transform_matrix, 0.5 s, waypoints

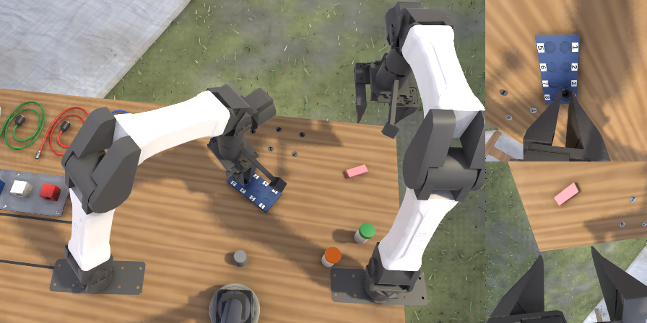R 396 -298 127, 6 2 -100, 3 100 2, 75. L 279 -12 41, 0 0 -100, -63 78 0, 14. Camera -74 -31 868, 44 3 -90, 4 -100 -2
right matrix: -0.998 0.029 0.060 0.396 0.031 0.999 0.023 -0.298 -0.059 0.025 -0.998 0.127; gripper: 0.075
left matrix: -0.778 -0.628 0.002 0.279 -0.628 0.778 -0.001 -0.012 -0.001 -0.002 -1.000 0.041; gripper: 0.014

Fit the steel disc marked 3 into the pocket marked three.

right matrix: -0.998 0.029 0.060 0.396 0.030 0.999 0.023 -0.298 -0.059 0.025 -0.998 0.127
left matrix: -0.780 -0.626 -0.002 0.275 -0.626 0.780 -0.004 -0.016 0.004 -0.002 -1.000 0.028
